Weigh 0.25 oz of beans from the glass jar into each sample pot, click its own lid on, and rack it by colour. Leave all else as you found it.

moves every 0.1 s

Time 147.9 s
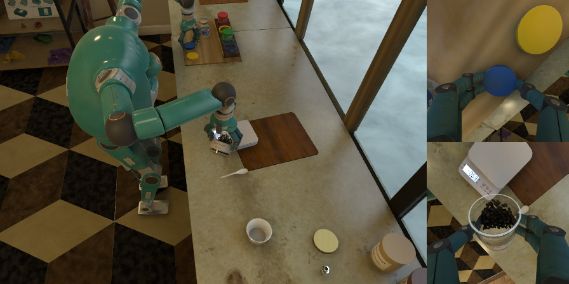C551 R512714426502600505592500460062t500457645i512537646m488536646e441660392 L470741612501600500428501431050t500538645i512471646m488472646e414671660

L504479506
L511474515
L518475525
L526481534
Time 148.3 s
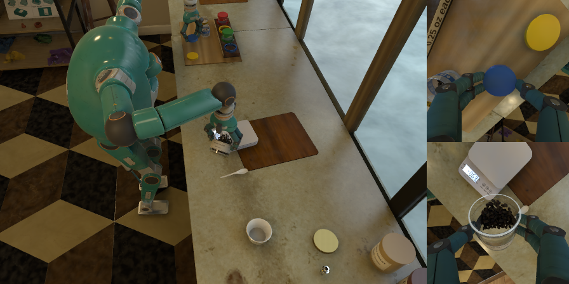C551 R512714426502600505592500460062t500457645i512537646m488536646e441660392 L475731618501600501428501431050t500538645i512470646m488472646e412669659

L529489539
L528495538
L525497534
L520499526
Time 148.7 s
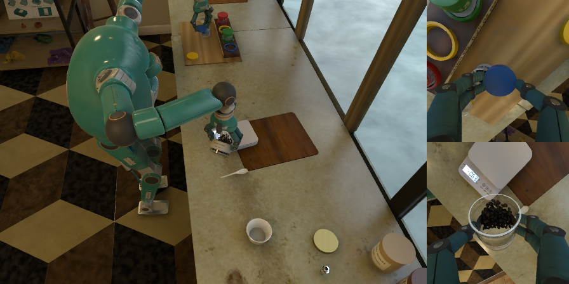C551 R512714426502600505592500460062t500457645i512537646m488536646e441660392 L487728634501600500428501431050t500538645i512470646m488472646e416671659

L514500519
L508501510
hold
L500500500
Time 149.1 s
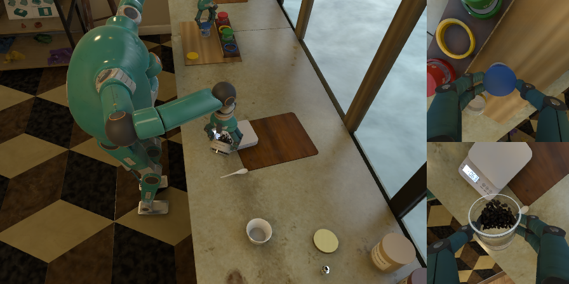C551 R512714426502600505592500460062t500457645i512537646m488536646e441660392 L491728639501600500428501431050t500538645i512470646m488471646e418673659

hold
L499500500501500499500t500467490i500526492m500524492
L496500500506499494500t500457482i500534487m500533487
L493501499510499489500t500455481i500535486m500534486
